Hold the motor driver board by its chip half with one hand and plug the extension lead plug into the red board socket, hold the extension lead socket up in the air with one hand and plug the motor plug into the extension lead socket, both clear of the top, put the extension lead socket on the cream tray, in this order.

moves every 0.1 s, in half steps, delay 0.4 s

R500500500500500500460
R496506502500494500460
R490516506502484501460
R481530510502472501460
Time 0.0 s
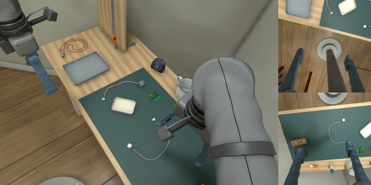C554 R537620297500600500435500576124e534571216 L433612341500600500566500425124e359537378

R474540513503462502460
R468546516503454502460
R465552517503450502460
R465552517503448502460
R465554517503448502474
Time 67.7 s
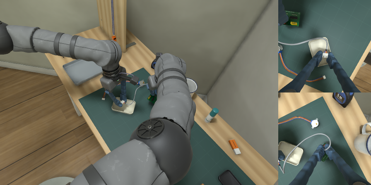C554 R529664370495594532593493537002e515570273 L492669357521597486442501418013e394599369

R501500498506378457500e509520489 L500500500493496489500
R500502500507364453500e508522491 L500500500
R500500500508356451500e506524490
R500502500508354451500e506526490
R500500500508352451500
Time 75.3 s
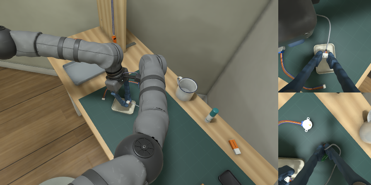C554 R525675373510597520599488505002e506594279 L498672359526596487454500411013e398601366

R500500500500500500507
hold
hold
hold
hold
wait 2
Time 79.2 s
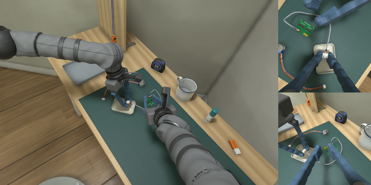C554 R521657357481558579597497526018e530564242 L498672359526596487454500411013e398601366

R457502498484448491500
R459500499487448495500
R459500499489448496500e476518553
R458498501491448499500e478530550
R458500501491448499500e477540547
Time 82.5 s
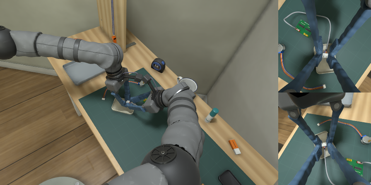C554 R502668357439572531546501589011e518580268 L498672359526596487454500411013e398601366

hold
hold
L500500500502500501510
L500500500502500501508
hold
L500500500500500500500
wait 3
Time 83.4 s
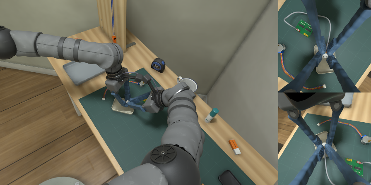C554 R502668357439572531546501589002e518580268 L498672359525596487454500411013e398601366

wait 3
L487494506
L467482518
L451474525504508500500
L445472526510522503500
L452478523514534504500
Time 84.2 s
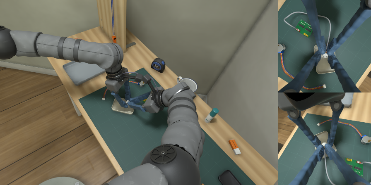C554 R502668357439572531546501589002e518580268 L497672359525596487454500411021e398601366

L459484518518542506500
L466488515518544506500
L470492512519546507500
L471496513518546508500
L471498513518546508500
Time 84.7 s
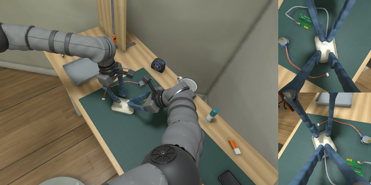C554 R502668357439572531546501589002e518580268 L489668363523597490443505418021e390599371

L471502513517546510500
L471504513516546509500
L470508512516546509500
L471510513516546509500
L471514513515548511500
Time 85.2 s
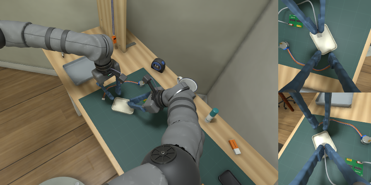C554 R502668357439572531546501589002e518580268 L483667366517598495423510437021e389597372

L471516513515548511500
L472520512514548513500
L470522512514546513500
L471526511514546513500
L471526511514546513500
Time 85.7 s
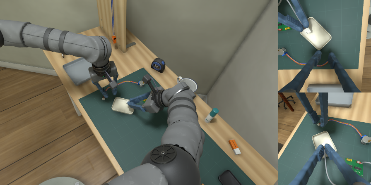C554 R502668357439572531546501589002e518580268 L478669368510599501407510465021e388597373

L475526511511542513500
L481520510508534509500
L487514506505522507500
L491508504502512504500
hold
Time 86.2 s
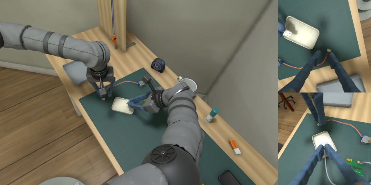C554 R502668357439572531546501589002e518580268 L472673370503600508400503499021e387599372

hold
hold
hold
L501510498
L501518498
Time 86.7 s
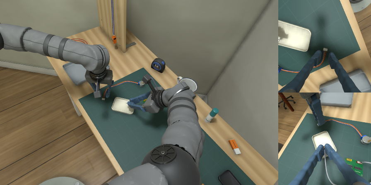C554 R502668357439572531546501589002e518580268 L470675371501599510400500509021e387600372

L501526498
L501528498
L501524498
L501518498
L500510500
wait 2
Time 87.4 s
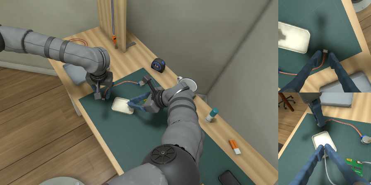C554 R502668357439572531546501589002e518580268 L470678371501599510400500509021e387601372

L500508500500500500490
hold
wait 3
L500508500500500500497
hold
hold
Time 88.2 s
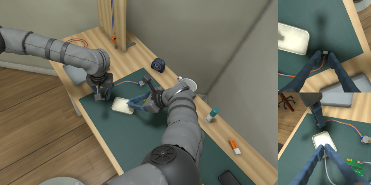C554 R502668357439572531546501589002e518580268 L470680371501599510400500509013e388602371

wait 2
R499502502502502501500 L500500500
R498504503503502502500 L500494500
R497506505502504504500e503520490 L504482500499492497500
R497506505504504505500 L510470499498484496500
R497506505503504506500 L518464497494470494500
R497506505503504506500 L525466494491460492500
R497506505503504506500 L529470494489452491500
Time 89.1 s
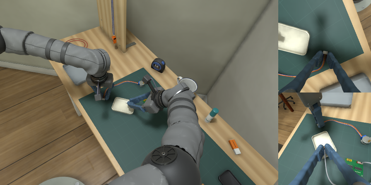C554 R501669357438572533547500588002e518581267 L470679371501600510400500508013e388602371

R496506507504504505500 L531472495489450491500
R495508504504504505500 L531476495487448490500
R495506504504504505500 L532480493487448490500
R495506504 L532486493486448492500
R497504505503504506500 L533490491486448492500
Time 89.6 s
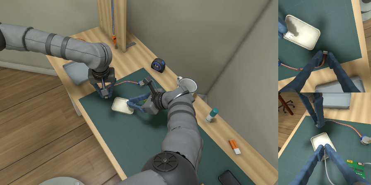C554 R501670358436569535549500587002e519584266 L475673370504600505401504483013e389599371

R497506505 L533494491485448494500
R497506505503504506500 L532498493487448495500
R494506506 L531504495485448494500
R494506506504504505500 L532508493484450495500
R494506506504504505500 L531514495484450495500
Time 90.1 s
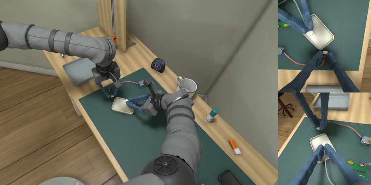C554 R500671359435566538551500586002e519587265 L481670369508600499413507451013e392598370

R495506504503504506500 L532514493484450495500e518502489
R497508505503504506500 L525514494488458497500
R497506505503504506500 L519510495490468497500
hold
hold
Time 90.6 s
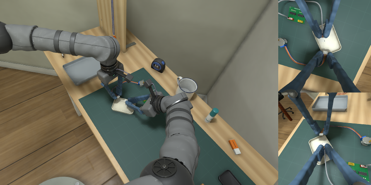C554 R499672360434563541553500585002e518590265 L487672368513599492435502424013e395599368

hold
hold
hold
L506498497
L510496494498498499500
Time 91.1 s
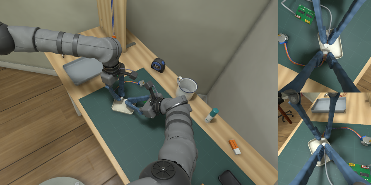C554 R499673361433560543554500584002e518592265 L489673367515598490446500416013e396599367

L518494489498498496500
L519492488496498495500
L519496488
L515500490
L509502492
L505502496
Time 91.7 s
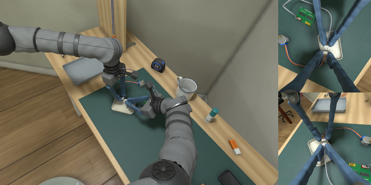C554 R499673361433560543554500584002e518592264 L491672366517598489447500415013e397599367

hold
hold
L500502500500500500504
hold
hold
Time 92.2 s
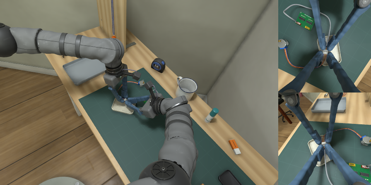C554 R499673361433560543554500584002e518592264 L493672364518598488447499415013e399599366

hold
hold
hold
hold
L500502500498500496500
L500506500496502491500
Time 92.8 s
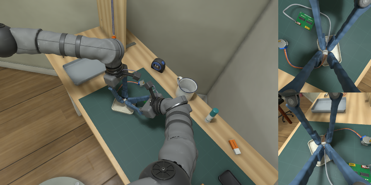C554 R499673361433560543554500584002e518592264 L493673364518598488447499415017e399599366

L499510502494502487500
L501512503494502487500
L499508502494502490500
L500506500
hold
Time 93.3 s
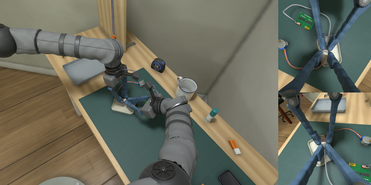C554 R499673361433560543554500584002e518592264 L493673364520597487446500416017e398600366

L501500498498500499500
hold
L500500500
hold
L500500500500500500483
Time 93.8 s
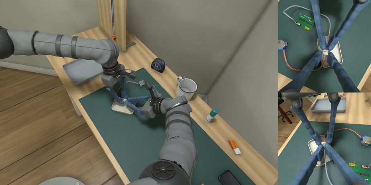C554 R499673361433560543554500584002e518592264 L493674365525596484445500416017e394602367

hold
hold
hold
hold
hold
L499498502
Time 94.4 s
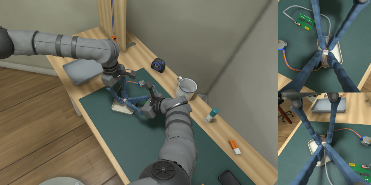C554 R499673361433560543554500584002e518592264 L493674365525596484446500416014e394603367

L497496501
R500494500 L493488505
R500488500 L489482507
R501480498501502498500 L483478513
R504478498501504498500 L479480516502500504500
R505476496501506498500 L479486516508500509500
R506474497501508498500 L483490513515498518500
R498472499500508500500 L493490505517500519500
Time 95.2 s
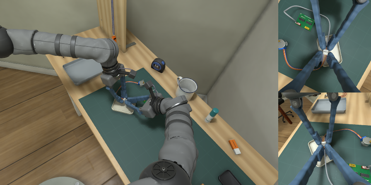C554 R498672361433560543554500584002e518591264 L492673365525596484446500416014e393602368

R500474500501510498500 L497488505515500518500
L497488505
hold
hold
R500498500
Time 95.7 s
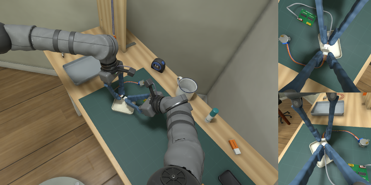C554 R499667361435560546558499582002e522586260 L489670367518598490446501416013e395598369

hold
hold
L503498499502500504500
L504498498507500508500
L507496495509502512500
L507494495513502514500
